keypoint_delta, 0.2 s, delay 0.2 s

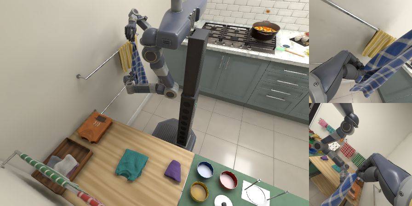R -193 556 1137, -4 82 -58, -6 -58 -81, 0, tips 11 43 124, 21 47 124, 3 51 127, -13 47 122, -28 49 109. L -236 843 1053, 39 43 81, 90 0 -43, 0, tips 14 -39 125, 22 -52 126, 3 -50 126, -13 -46 122, -28 -49 110. Base. Camera 1899, -4 75 66, 100 6 0

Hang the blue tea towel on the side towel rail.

R500500500500500500500500500t508527487i497485493m502490495r500500500l500500500 L491494485t505468485i497519491m501510495r500500500l500499500 B500500500
